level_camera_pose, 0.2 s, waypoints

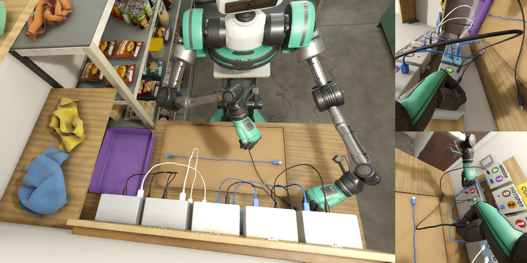R 81 768 281, -18 96 -24, 64 -7 -77, 0, tips 14 42 123, 17 51 125, 6 45 63, -11 43 56, -22 42 51. L 279 835 51, -22 81 -54, 97 25 -1, 0, tips 15 -41 124, 17 -53 125, 6 -44 68, -10 -42 60, -22 -40 54. Base. Camera 1034, -13 90 41, 99 14 0
R520692320482596476564493423000t500500500i500500500m500500500r500500500l500500500 L570709263478581446597525499000t500500500i500500500m500500500r500500500l500500500 B500500500

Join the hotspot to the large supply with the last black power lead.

R516700328479597486557501418000t502510497i502490496 L570708263479581446597525499000t500498499i501502499m500500499l501500499
